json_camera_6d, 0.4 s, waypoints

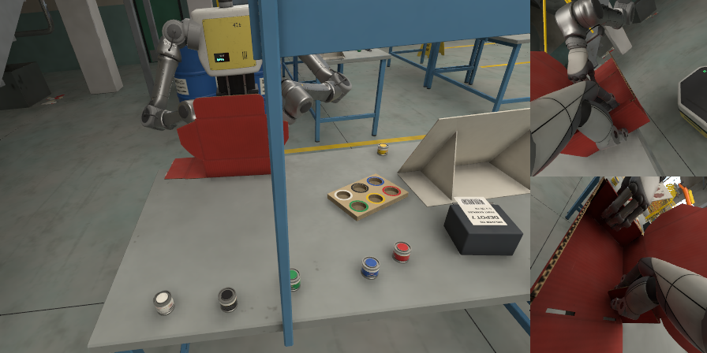R -184 -38 1180, -5 97 23, 92 14 -38, 0, tips 17 43 133, 24 57 136, 6 54 134, -11 51 130. L 24 -101 1225, 4 84 54, 100 -5 -1, 22, tips 16 -33 133, 24 -70 134, 6 -72 134, -11 -78 131. Base. Camera 1409, -8 -84 -54
{"right": {"position": [-0.184, -0.038, 1.180], "rotation": [0.397, -0.191, 0.898, 0.917, 0.135, -0.376], "gripper": 0.000, "thumb": [0.017, 0.043, 0.133], "index": [0.024, 0.057, 0.136], "middle": [0.006, 0.054, 0.134], "ring": [-0.011, 0.051, 0.130]}, "left": {"position": [0.024, -0.101, 1.225], "rotation": [-0.020, -0.538, 0.843, 0.999, -0.046, -0.005], "gripper": 0.022, "thumb": [0.016, -0.033, 0.133], "index": [0.024, -0.070, 0.134], "middle": [0.006, -0.072, 0.134], "ring": [-0.011, -0.078, 0.131]}, "base": [0.000, 0.000, 0.000]}

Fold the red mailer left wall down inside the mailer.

{"right": {"position": [-0.186, -0.027, 1.190], "rotation": [0.388, -0.201, 0.899, 0.919, 0.152, -0.363], "gripper": 0.000, "thumb": [0.022, 0.079, 0.114], "index": [0.020, 0.033, 0.123], "middle": [0.005, 0.045, 0.129], "ring": [-0.011, 0.049, 0.129]}, "left": {"position": [0.030, -0.101, 1.224], "rotation": [-0.019, -0.535, 0.844, 0.985, 0.137, 0.109], "gripper": 0.002, "thumb": [0.016, -0.047, 0.128], "index": [0.024, -0.060, 0.133], "middle": [0.006, -0.068, 0.134], "ring": [-0.011, -0.074, 0.130]}, "base": [0.000, 0.000, -0.001]}
